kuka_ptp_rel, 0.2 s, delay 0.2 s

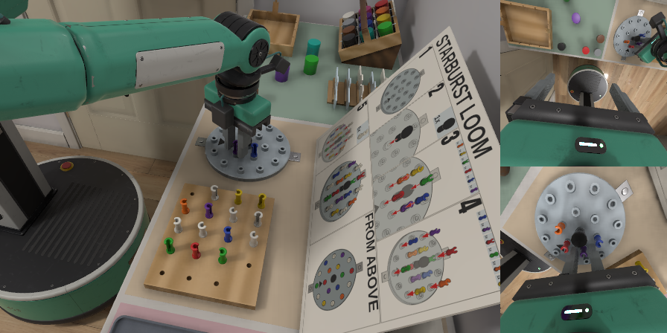R joints 92 23 -106 84 -87 75 -1, 643 -84 833, 0 0 -100, 88 -48 0, 22. L joints 110 37 -87 101 -71 102 -114, 552 155 1119, 0 0 -100, 0 -100 0, 110. Torso joints 575. Camera 756 -556 1302, -12 67 -73, 98 22 4

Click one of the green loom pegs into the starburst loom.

R: PTP_REL {A1 2.09, A2 0.31, A3 -0.47, A4 0.89, A5 1.69, A6 0.49, A7 0.09}
L: PTP_REL {A1 0.10, A2 -0.02, A3 0.05, A4 -0.03, A5 0.08, A6 0.09, A7 0.02}
SET_torso({t1 -1.0})
